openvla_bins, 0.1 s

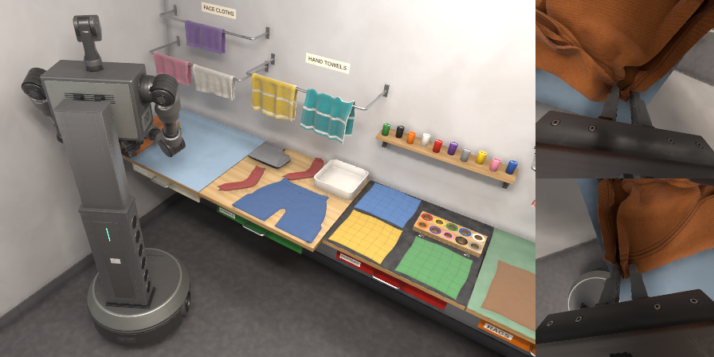R -754 -137 2351, -24 60 76, 64 -49 59, 17. L -862 -201 2431, -14 71 69, -45 58 -68, 19. Base. Camera 2112, 3 -80 -60

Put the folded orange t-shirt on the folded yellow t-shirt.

129 127 129 128 128 128 20 129 127 129 128 128 128 22 128 128 128
